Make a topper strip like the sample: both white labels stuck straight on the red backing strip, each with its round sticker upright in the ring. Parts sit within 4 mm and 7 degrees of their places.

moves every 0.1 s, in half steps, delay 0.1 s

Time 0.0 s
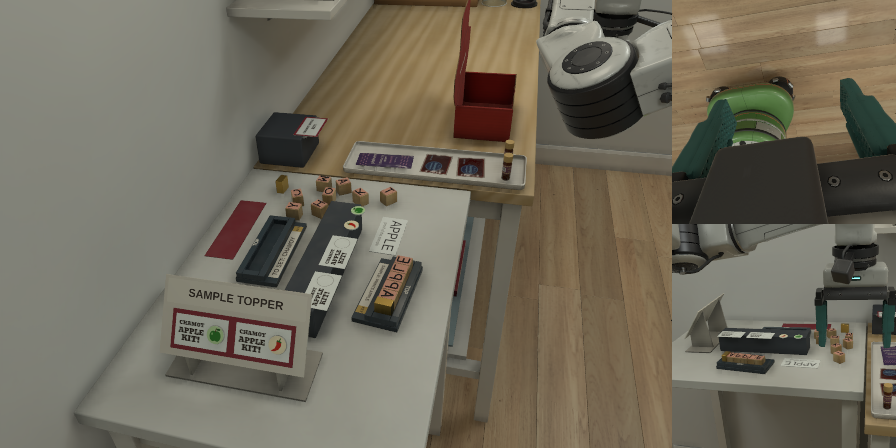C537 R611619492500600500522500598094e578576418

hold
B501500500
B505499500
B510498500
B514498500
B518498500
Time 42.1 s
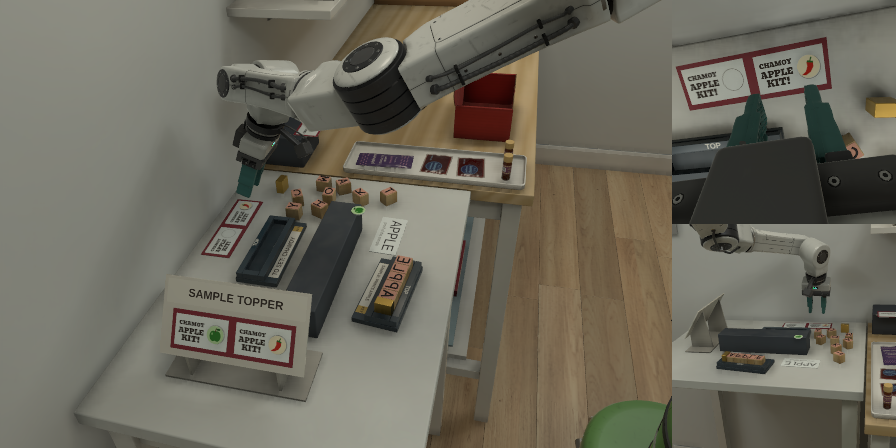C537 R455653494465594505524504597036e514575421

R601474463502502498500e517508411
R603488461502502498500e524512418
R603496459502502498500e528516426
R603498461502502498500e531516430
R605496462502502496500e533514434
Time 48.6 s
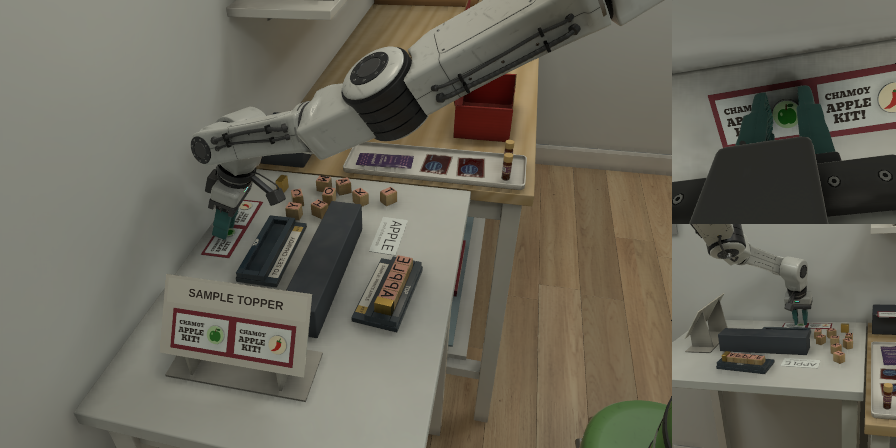C537 R438671481467594508524500597025e516580430

R502500500500500500511
hold
hold
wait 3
R500498500
R500492500
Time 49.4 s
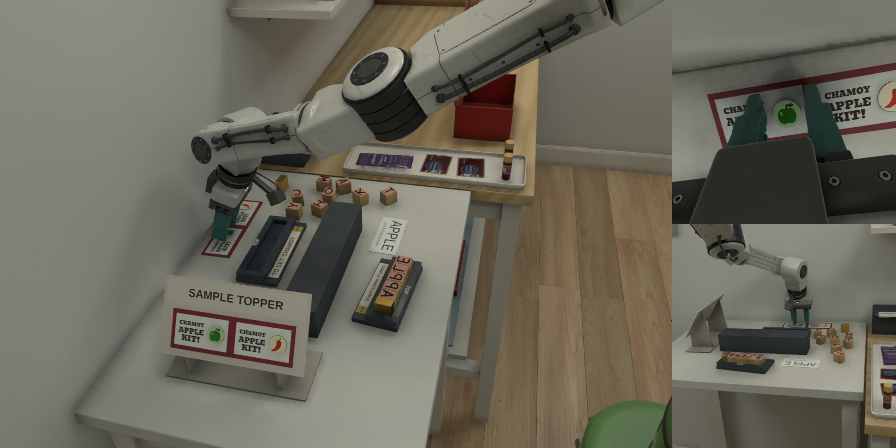C537 R438671481467594508524500597036e516580430

R498484496496500502500
R495486480494500502500
R493494465492500501500
R492504469
R497508490
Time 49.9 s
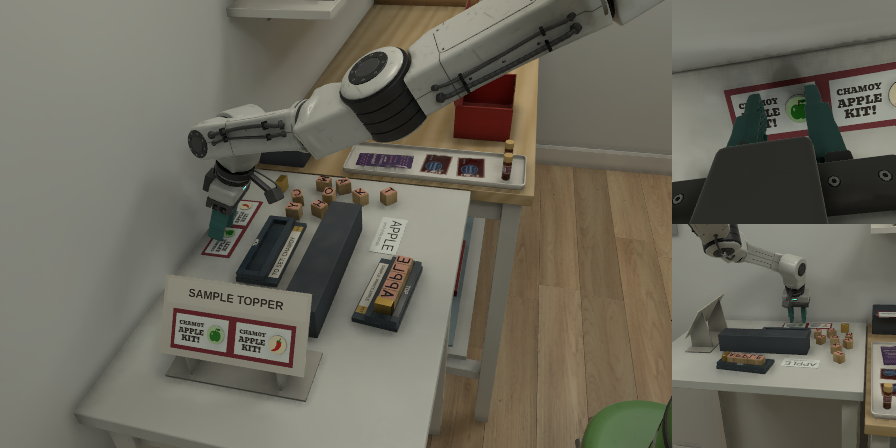C537 R437669476466594503524505597036e515579427

R500512500
R502512502
R502512502
R502514500
hold
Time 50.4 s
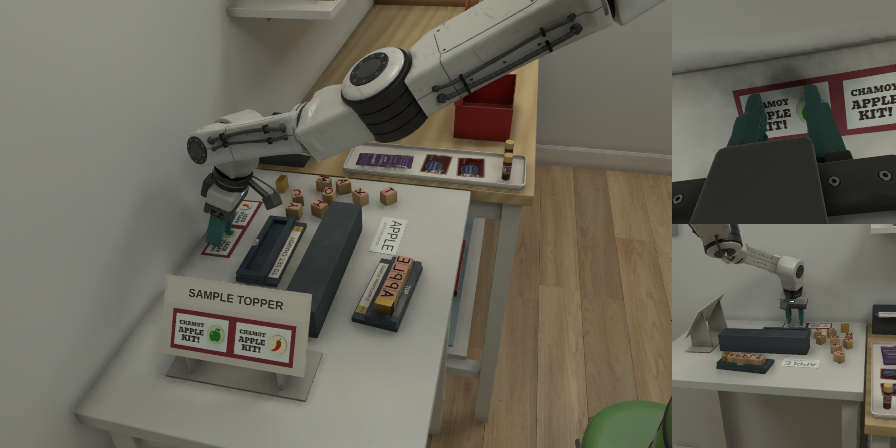C537 R437670476466594504524505597035e516579428

hold
R502496498498500500534
R504476500
R514460505
R527452510502500500500e492482451
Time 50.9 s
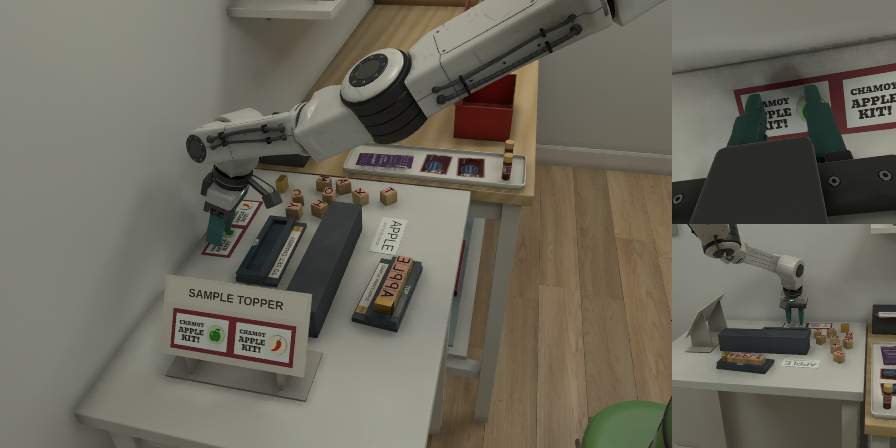C537 R437668476466594504524505597036e515578424

R541444515
R553432520504500498500
R557426522504500498500
R557428520504500498500
R547438517504500498500e497476466
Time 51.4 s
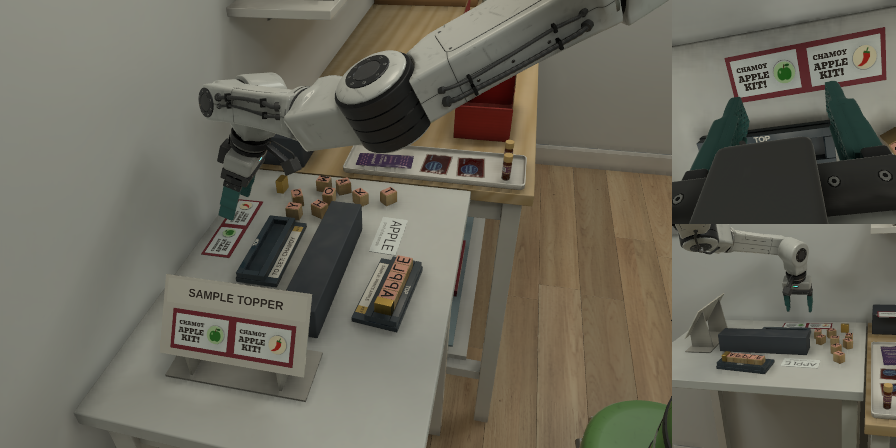C537 R450651481466594506524502597069e514573410

R537452513
R522474508
hold
R500498500
hold
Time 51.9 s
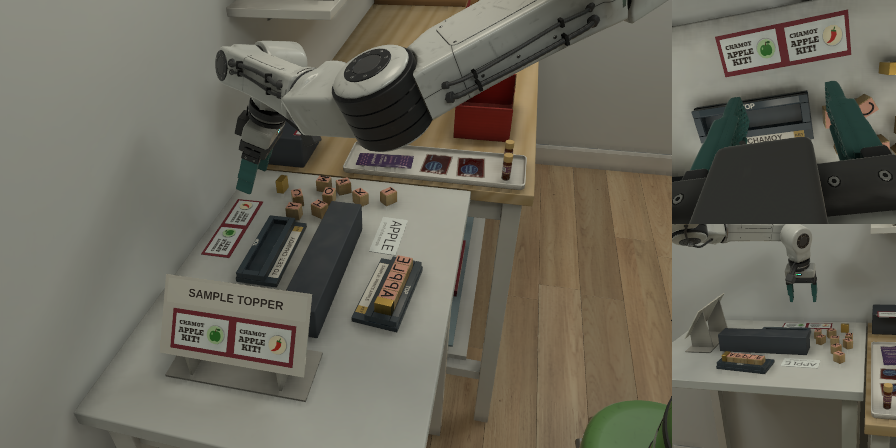C537 R456643483467594508524501597069e514570407

hold
hold
hold
hold
hold
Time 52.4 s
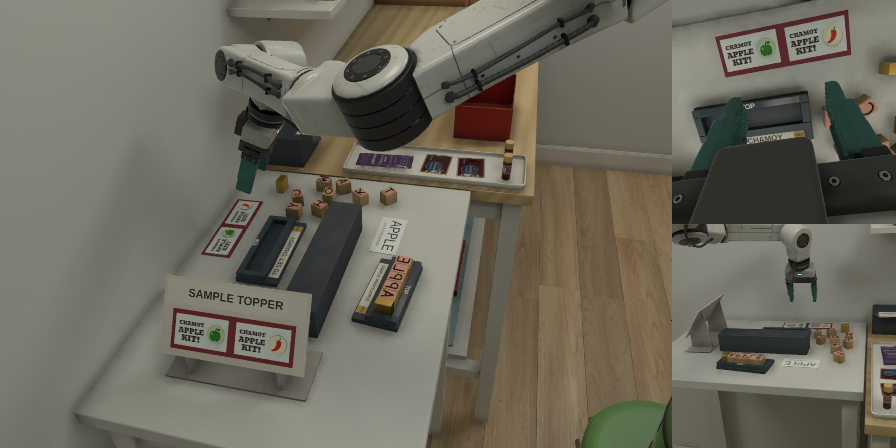C537 R456643483467594508524501597069e514570407

hold
hold
hold
hold
hold
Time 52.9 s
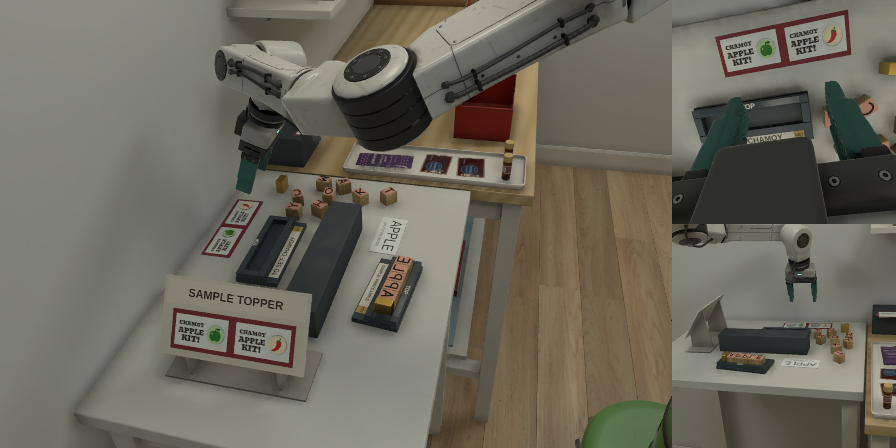C537 R456643483467594508524501597069e514570407

done
